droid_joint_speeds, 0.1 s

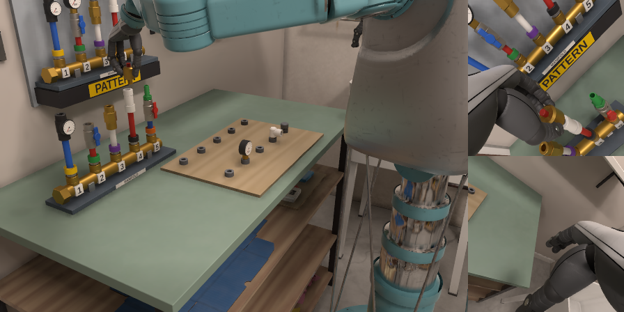R joints 16 39 3 144 38 -109 30, 378 -292 260, 0 0 -100, 100 0 0, 96, tips 15 -12 123, 21 106 124, 4 106 125. L joints 75 60 -65 85 57 -67 40, 586 423 265, 0 -1 -100, -97 -26 0, 22, tips 16 -24 124, 21 -62 125, 4 -61 125. Torso joints 378. Base. Camera -410 901 529, 70 -57 -42, -64 -77 -1

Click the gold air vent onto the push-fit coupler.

[0.00, 0.00, 0.00, -0.01, 0.00, 0.01, -0.01, 0.00, 0.000, 0.000, 0.000, 0.000, 0.000, 0.000, 0.000, 0.000, 0.000, 0.00, -0.04, 0.00, -0.09, 0.00, 0.03, -0.05, 0.92, 0.000, 0.000, 0.000, 0.000, 0.000, 0.000, 0.000, 0.000, 0.000, 0.000, 0.000, 0.000, 0.00]
